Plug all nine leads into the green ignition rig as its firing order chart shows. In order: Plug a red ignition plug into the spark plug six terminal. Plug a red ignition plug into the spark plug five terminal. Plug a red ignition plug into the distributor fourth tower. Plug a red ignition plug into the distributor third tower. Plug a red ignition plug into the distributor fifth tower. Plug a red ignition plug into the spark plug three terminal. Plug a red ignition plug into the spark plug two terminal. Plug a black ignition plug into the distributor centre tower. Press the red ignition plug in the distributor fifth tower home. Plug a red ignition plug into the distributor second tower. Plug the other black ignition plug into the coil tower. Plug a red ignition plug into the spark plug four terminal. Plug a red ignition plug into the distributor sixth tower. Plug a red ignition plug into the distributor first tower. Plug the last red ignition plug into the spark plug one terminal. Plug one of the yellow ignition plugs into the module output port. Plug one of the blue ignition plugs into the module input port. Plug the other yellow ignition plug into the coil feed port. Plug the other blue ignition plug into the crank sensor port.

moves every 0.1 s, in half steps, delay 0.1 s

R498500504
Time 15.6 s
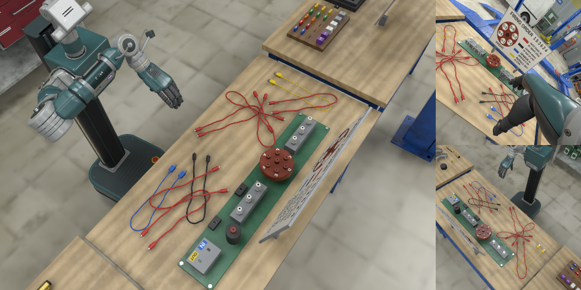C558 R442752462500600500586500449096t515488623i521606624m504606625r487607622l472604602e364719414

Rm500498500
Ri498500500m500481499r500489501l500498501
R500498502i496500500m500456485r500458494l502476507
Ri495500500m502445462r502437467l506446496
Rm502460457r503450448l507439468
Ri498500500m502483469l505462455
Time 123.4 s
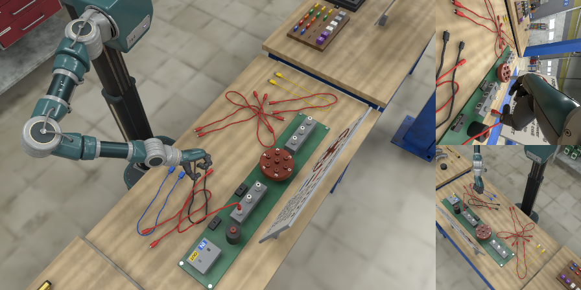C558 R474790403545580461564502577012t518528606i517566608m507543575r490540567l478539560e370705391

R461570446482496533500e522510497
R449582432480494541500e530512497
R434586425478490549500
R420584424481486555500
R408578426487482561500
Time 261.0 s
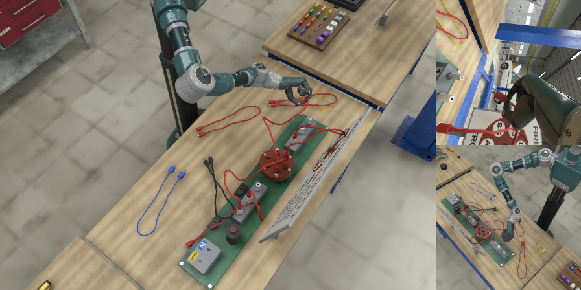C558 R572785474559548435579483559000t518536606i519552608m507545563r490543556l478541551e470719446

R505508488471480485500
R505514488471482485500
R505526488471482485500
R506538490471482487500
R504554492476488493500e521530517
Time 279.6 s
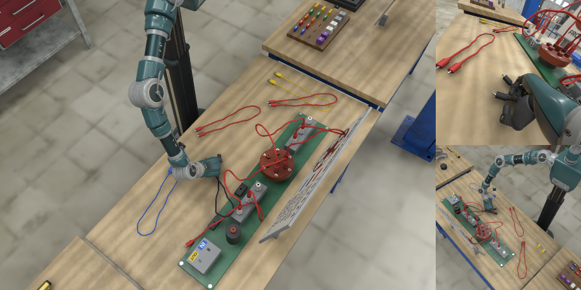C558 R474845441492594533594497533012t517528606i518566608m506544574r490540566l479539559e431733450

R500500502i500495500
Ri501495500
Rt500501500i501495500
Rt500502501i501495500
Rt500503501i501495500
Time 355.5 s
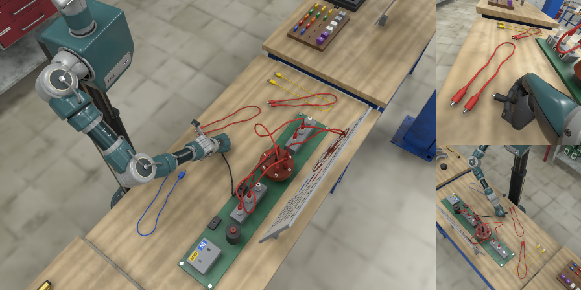C558 R481844468476591533589507546000t517535606i519554607m507544573r490540565l479539559e422756390

Rt502514492i503487492m500500497l501500497
Rt501509496i502492496m500500497r500500497l501501498
Rt501508496m500500497r500500497l501500498
Ri501492496m500500497r500500497l500500498
Rm500500497r500500497l500500498
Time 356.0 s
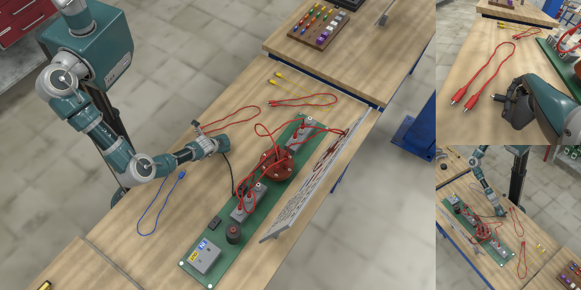C558 R481844468476591533589507545000t518536606i521554608m507544568r491540561l479540555e422756390

hold
Rm500500497r500501497l500501498
hold
Rm500500497r499501498l500501498
R500490502
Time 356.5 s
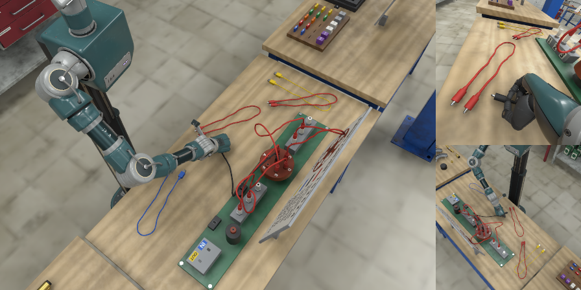C558 R481844469476591533589507546000t517535606i519554608m507544564r490541557l479541552e422756390

R500476502
R498458504m500501499r500502499l500501499
R498440504
R500418502498498498500
R500400498496498494500t501510495i502491495e502464458
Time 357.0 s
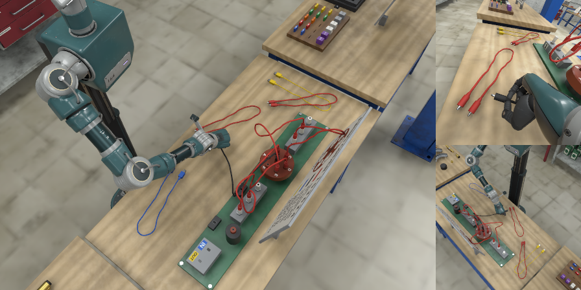C558 R481831468477592532589506546000t517535606i519554608m507545562r490543556l478542551e420752384

R500392494492498490500t501512494i502489494e502458456
R502392490489496488500t502514493i502488493
R503394484485496489500t502515491i501486491
R505396478483496487500t502517490i502484489
R505400474479494483500t503519488i504483488
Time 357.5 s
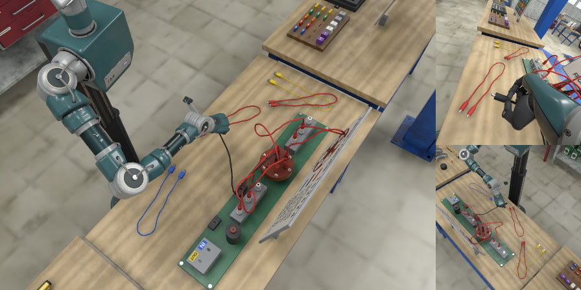C558 R482805464486596522588502547000t517536606i519553608m507545562r490543556l478542551e421743375

R507406470477494481500e513442469
R506414466477494481500
R506422462475494479500t503518489
R506436460473494477500
R506448458471494477500
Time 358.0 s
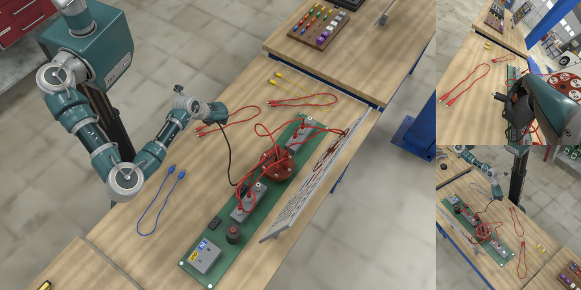C558 R484781453504600501585496552000t517536606i519553608m507545562r490543556l478542551e422729367

R506462454471494477500
R508472450473494475500t502517490i503484490
R507482446473494475500t502513493i503488493
R507490444471496475500t501509496i501492496r500501499e475482477
R507496442471496475500
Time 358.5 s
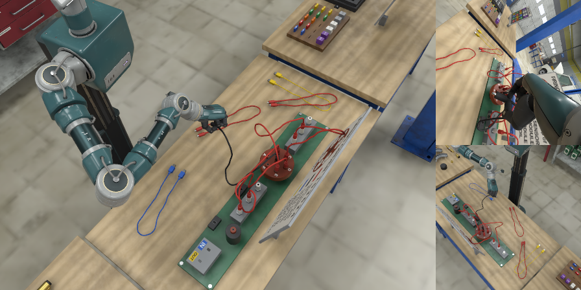C558 R488773436529592474581491558000t517536606i519553608m507545562r490543556l478542551e417721360

R507498444473496475500i502491495
R507500444473496475500r499500500
R507500442473496475500
R507500440473496473500
R507500440473496473500
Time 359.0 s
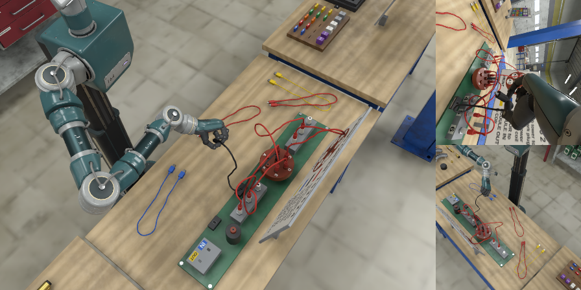C558 R491772418551573454576487564000t517536607i520554608m507545562r489543555l478542551e406721355

R507500440471496475500e457502484
R507500440471496475500e459500486
R509500436473496475500e455504488
R509500432473496473500e451506488
R508500426473496475500
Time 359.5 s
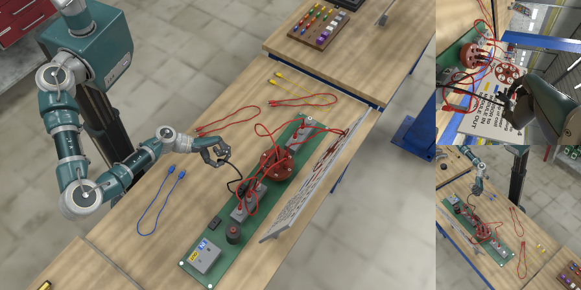C558 R494771402565549442571487569000t517536607i520554608m507545562r489543555l478542551e397722352

R508500420473494475500
R510502413475494477500
R510508409475494479500t502511495i501490494
R512524409475494483500t501510495i500491494e472504497
R510548415479492489500t502510495e488510503
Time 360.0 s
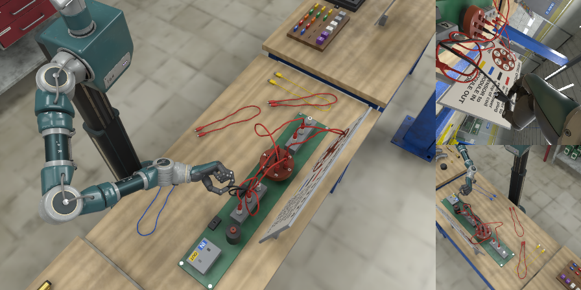C558 R497773375576517437565491576000t517536607i519553608m507545562r489543555l478542551e383724349

R509570430486494497500e502522508
R505584446490496502500e515528511
R502584468492498504500t502511494i502490495
R501574486494498504500t502510495i502491496
R500560498496500502500
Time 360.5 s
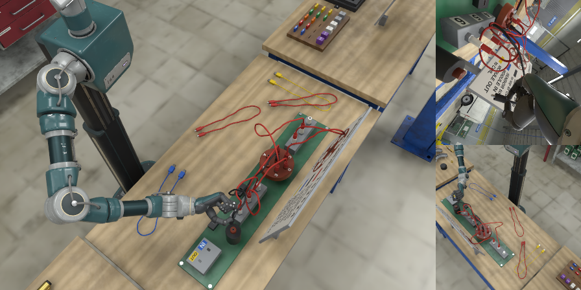C558 R499794362579512439561499579000t517535607i520553608m507545562r489543555l478542551e387731353

R498542500
R498526502t502511494
R498514502500500502500i499492495
R500506504
R500502502
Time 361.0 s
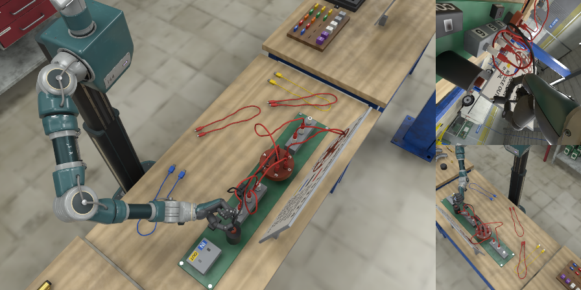C558 R499801362578512439561500579000t517535607i523552608m507545562r489543555l478542551e389735355

hold
hold
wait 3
R500496504
hold
hold
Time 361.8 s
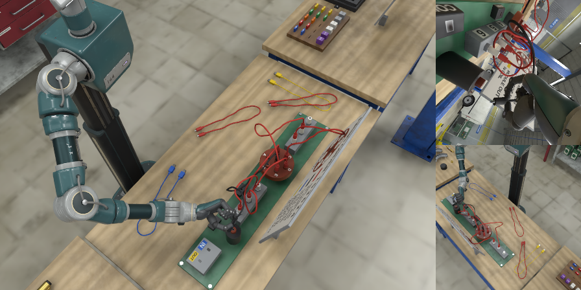C558 R499801362578512439561500579000t516535607i524552608m507545562r489543555l478542551e389735355

hold
R500500502508502490500
R500502504517502479500
R500504508521500477500t503512493i497492495
R502506508521500477500t502511494i496493496
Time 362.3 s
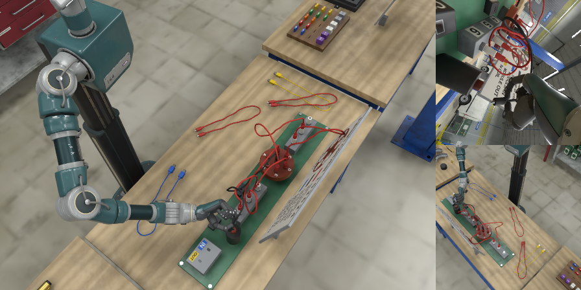C558 R499801362579510439561487578000t516535607i524552608m507545562r489543555l478542551e390737356

R502504506521500477500i498492495
R500504506521500477500t503511494
R500502504519502477500
R502502506517502479500
R502502504511502487500e517514515
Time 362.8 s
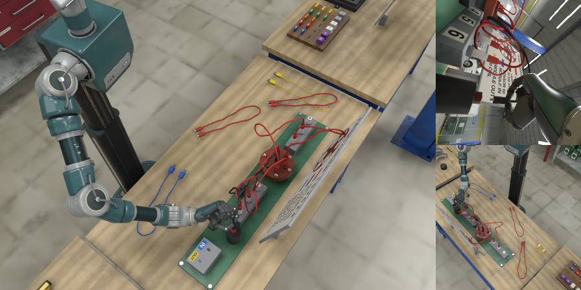C558 R500802363580504441555458572000t515535607i521552608m507545562r489543555l478542551e394746363

R500500502506502494500
R500498502
hold
hold
Rt503512494i500491495
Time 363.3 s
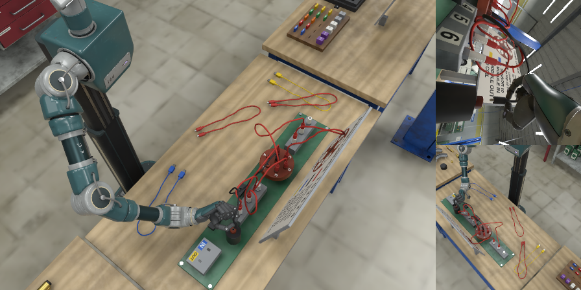C558 R500803363580504440555454570000t515535607i521552608m507545562r489543555l478542551e395747364

Rt503511494
hold
hold
Rt504512493
Rt504511494
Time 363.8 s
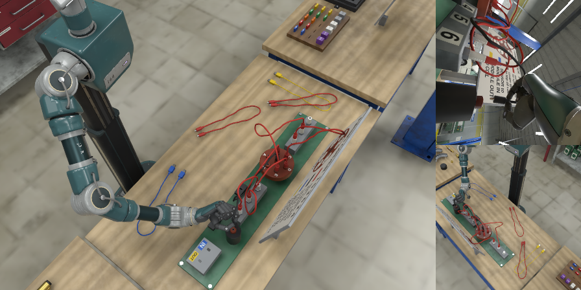C558 R500803363580504440555455570000t515535607i519552608m507545562r489543555l478542551e395747364

hold
Rt504512494
Rt503511494
hold
Rt504512494
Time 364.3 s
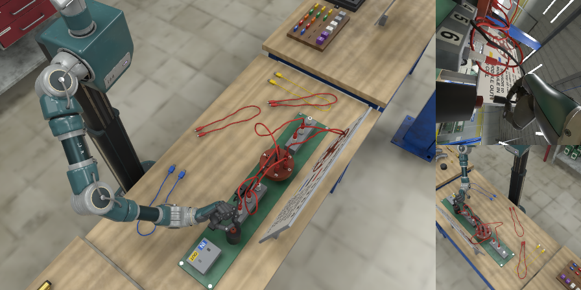C558 R500803363580504440555455570000t515535607i519552608m507545562r489543555l478542551e395747364

Rt504511494
hold
Rt504512493
Rt503511494
hold
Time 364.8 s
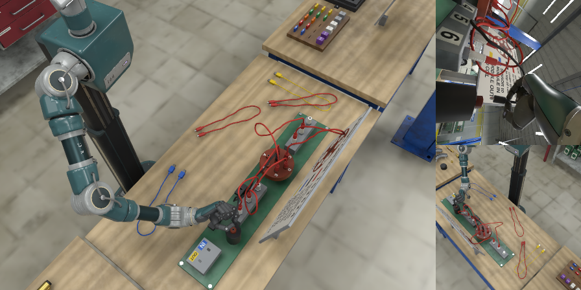C558 R500803363580504440555455570000t515535607i519552608m507545562r489543555l478542551e395747364

Rt503512494
Rt503511494
hold
hold
hold
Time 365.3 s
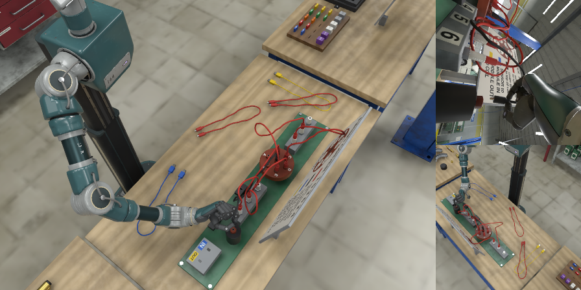C558 R500803363580504440555455570000t515535607i519552608m507545562r489543555l478542551e395747364

hold
hold
hold
hold
hold
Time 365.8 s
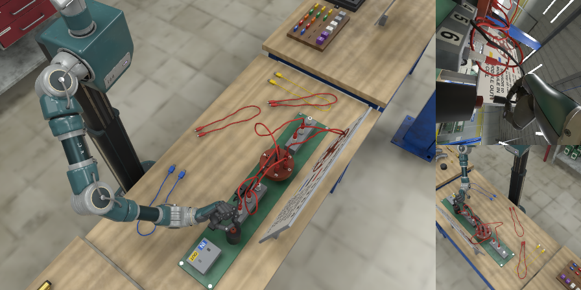C558 R500803363580504440555455570000t515535607i519552608m507545562r489543555l478542551e395747364

hold
hold
Rt504512494
Rt504511494
Rt504513493i502490494
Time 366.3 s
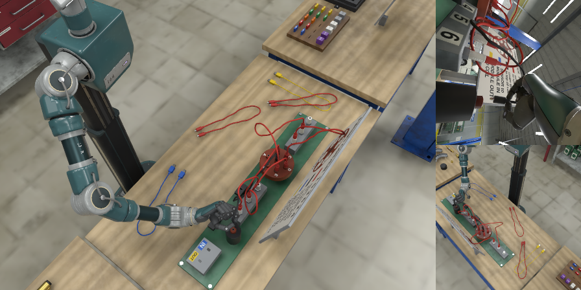C558 R500803363580504440555455570000t515535607i519552608m507545562r489543555l478542551e395747364

Rt504511494i502491495
hold
Rt504512494
Rt504514492i503489493
Rt504511494i502492495
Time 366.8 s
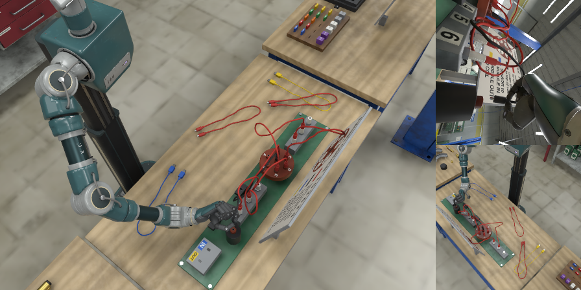C558 R500803363580504440555455570000t515535607i519552608m507545562r489543555l478542551e395747364

hold
hold
Rt503511494
Rt503512494i501491495
Rt503511494
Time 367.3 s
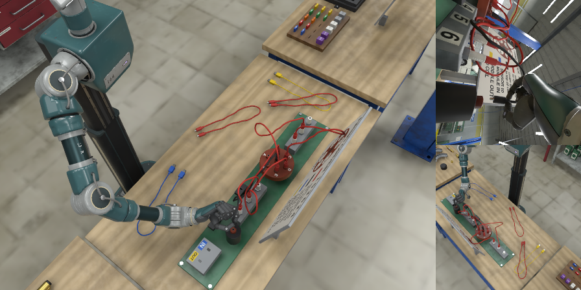C558 R500803363580504440555455570000t515535607i520552608m507545562r489543555l478542551e395747364

hold
hold
hold
hold
Rt504512494
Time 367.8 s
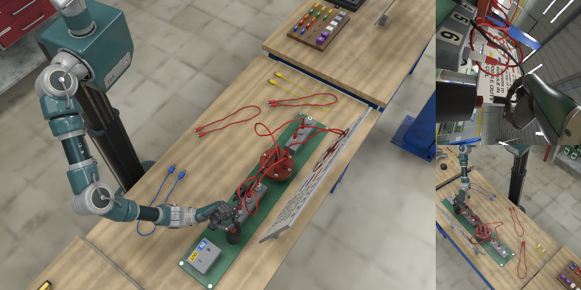C558 R500803363580504440555455570000t515535607i520552608m507545562r489543555l478542551e395747364

hold
Rt503511494
Rt503512493
Rt503511494
R498500502500500508500t504512494
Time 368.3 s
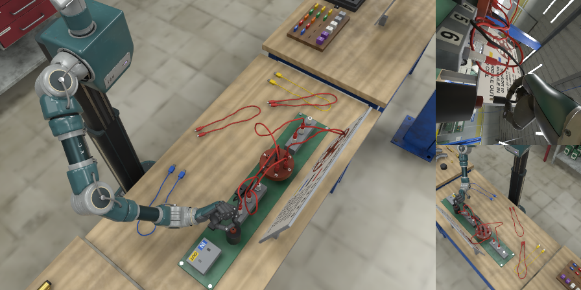C558 R500803363580504440555455570000t515535607i520552608m507545562r489543555l478542551e395747364

R498504500499500520500t504511494
R496506498497502528500t504512494
R496508500497502530500t503511494
R498508502499500522500t503512493
R498512502t503511494
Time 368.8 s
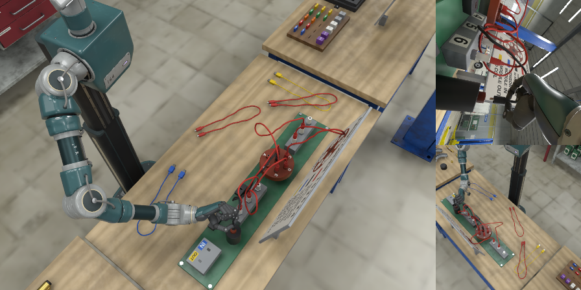C558 R499805362577520439564468570000t515535607i520552608m507545562r489543555l478542551e391741359

R498512504
R500510504
R500508504t504512494
R498508502t503511494
hold
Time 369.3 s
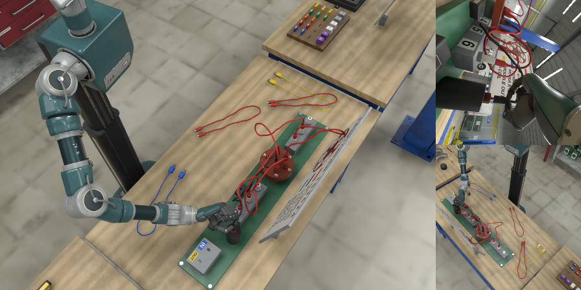C558 R499808362577520440564469571000t515535607i520552608m507545562r489543555l478542551e392742360

R498504502t504513493i501490494
Rt504515492i501488493
Rt504516490i502487491
Rt505518488i503485489
R496506502502500500500t505520487i503483488
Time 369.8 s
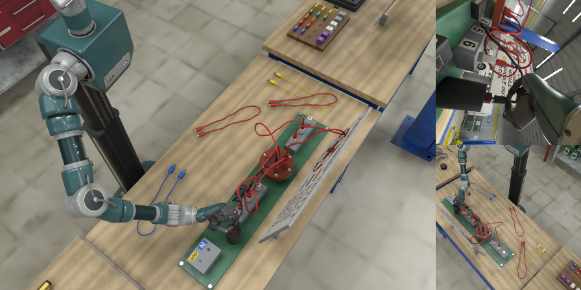C558 R499808362577521440564469570000t515536607i519552607m507545562r489543555l478542551e392743360

R494508502504500498500
R494514502504500498500
R494518502504500498500
R494522502504500498500
R494526502
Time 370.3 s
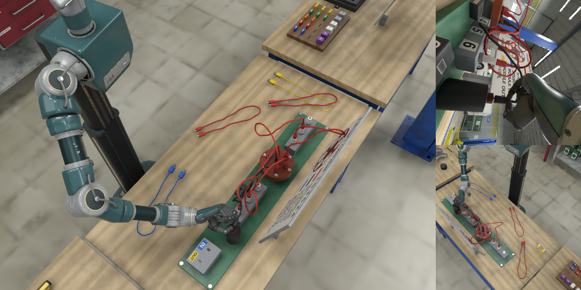C558 R499809362578520440563464569000t514536607i519553608m507545562r489543555l478542551e393744361

R494524502502500500500
hold
R494516500
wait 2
R496510500498500504500
R496502502496500506500
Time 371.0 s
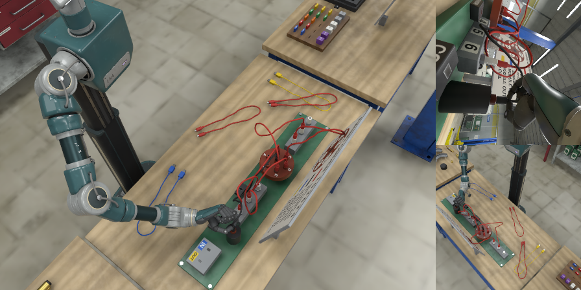C558 R499811362578521441562463569000t513537606i519553608m507545562r489543555l478542551e394745362

R498494502494500506500
R498490502
R498490502496500500500
hold
hold
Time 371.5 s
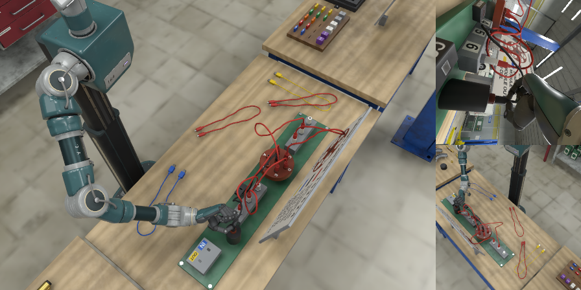C558 R499810362577522440563467570000t514537606i519552607m507545562r489543555l478542551e392744361

hold
R500494502t506516490i503486490m500500501r500500501l501499501
R500496502t505506497i501498496m499499505r500500503
Rt504495500i499510500m499499509r500499506l501497505
R498496504t503493500i498514500m500501508r500498506l501498508
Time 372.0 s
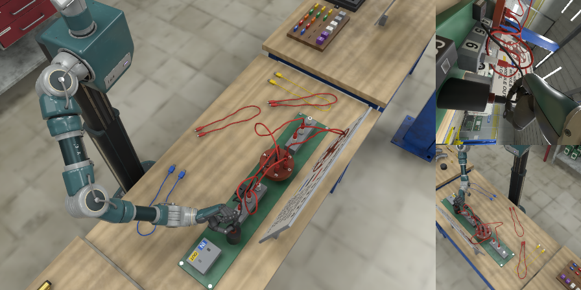C558 R499810362577520440563467570000t516536607i520553607m506544566r490543557l478541552e392744361

R494496506t501491501i498514502m500500506
R488496507t500494501i498507501m500500502r500500502
R480488511t500498500i500501500m500499502r500500502
R475480515500500502500r500500502l500500501
R477474515498498510500
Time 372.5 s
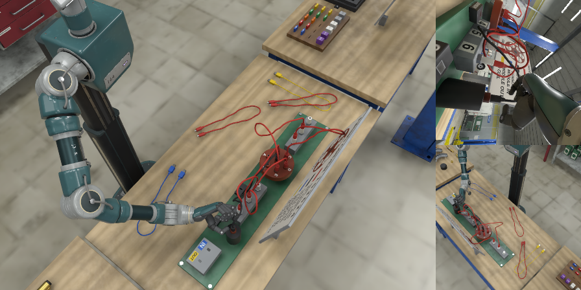C558 R496807363577521440563467570013t518527607i517567608m506544573r490541564l479539559e390742359

R483470515499496518500i500499500r500500501e477460473
R481466519499496524500r500499501e475452471
R473468523499496530500
R467472530502494534500r500499501
R465472532504494534500
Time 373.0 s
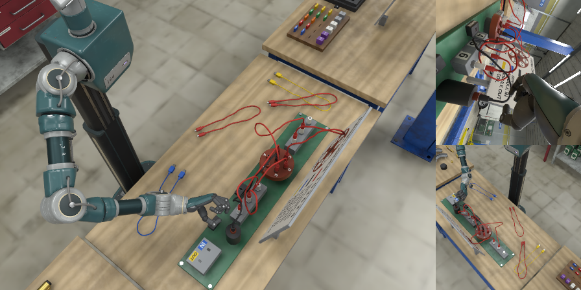C558 R489799369572539443567483573012t518528607i518566608m506544574r490540566l479539560e380729351

R464472534506496532500
R462472536506498532500
R458472538508498532500e499436482
R454470542510498532500
R448470545512500531500
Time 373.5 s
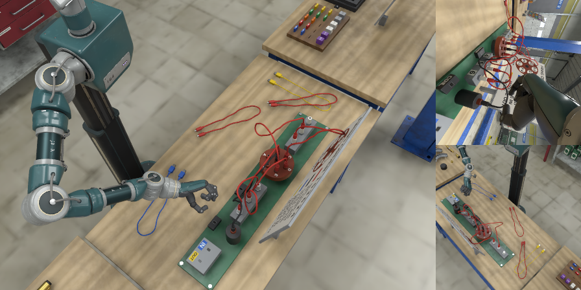C558 R477793378559562448567499574012t518528607i518566608m506544574r490540566l479539560e377714346

R444472547511502529500
R444476545511502520500
R450482540511502512500
R463492528508502504500
R479496515504500496500e466516504
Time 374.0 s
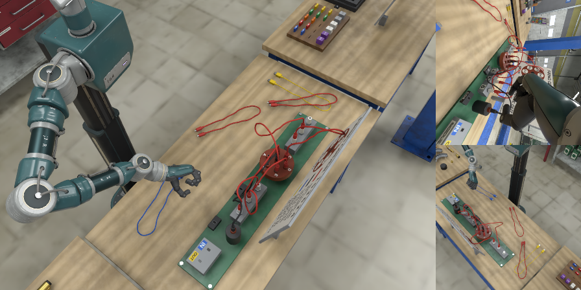C558 R463788389548575454567502574012t518528607i518566608m506544574r490540566l479539560e373706345

R490500506
hold
hold
hold
hold
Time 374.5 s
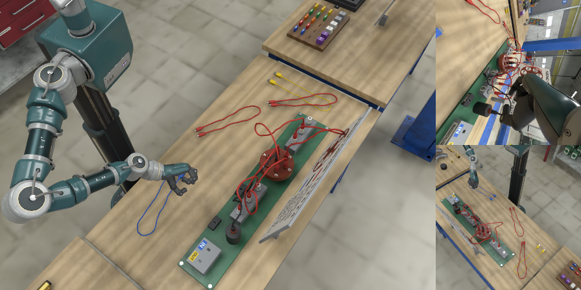C558 R462788389550574455567501574012t518528607i518566608m506544574r490540566l479539560e370708345

R500500504
R500502504
hold
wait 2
B500504500
B502516499
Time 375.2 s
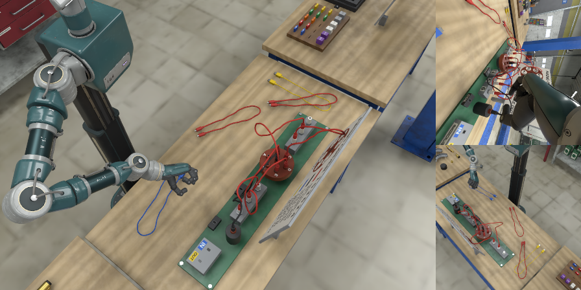C558 R462788389550574455567500574012t518528607i518566608m506544574r490540566l479539560e371708346

R500498506 B503532499
R505498512500500500500 B505546498
B505552499
B505551498
B504541499
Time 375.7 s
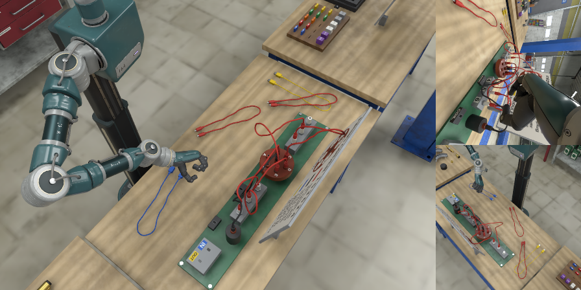C558 R473788404550574455567500574012t518528607i518566608m506544574r490540566l479539560e381708360

B503526499
B501509499
hold
hold
hold
